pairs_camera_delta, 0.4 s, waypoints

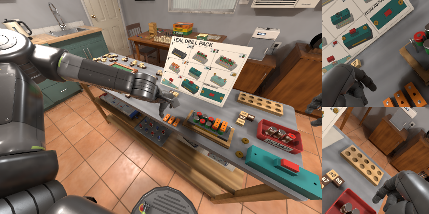R 453 26 317, 3 68 73, 47 -66 59, 21, tips 15 21 124, 15 73 126, 7 43 74, -10 40 66, -21 39 60. L 28 19 515, 4 69 73, -58 61 -54, 39, tips 15 -10 124, 15 -83 125, 6 -44 74, -10 -41 66, -22 -39 60. Base. Head 18 40. Camera 417, -4 -68 -73

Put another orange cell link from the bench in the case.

R: position x=+0 y=+0 z=+0 rotation rx=+0.1 ry=+0.0 rz=+0.0 thumb thumb_x=+0 thumb_y=+0 thumb_z=+0 index index_x=+0 index_y=+0 index_z=+0 middle middle_x=+0 middle_y=+0 middle_z=+0 ring ring_x=+0 ring_y=+0 ring_z=-1 little little_x=+0 little_y=+0 little_z=+0 | L: position x=+1 y=+33 z=+36 rotation rx=+0.1 ry=-0.9 rz=-0.9 grip=+1 thumb thumb_x=+0 thumb_y=+1 thumb_z=+0 index index_x=+0 index_y=+0 index_z=+0 middle middle_x=+0 middle_y=+0 middle_z=+0 little little_x=+0 little_y=+0 little_z=+0 | base forward=+0 left=+0 turn_left=+0.0
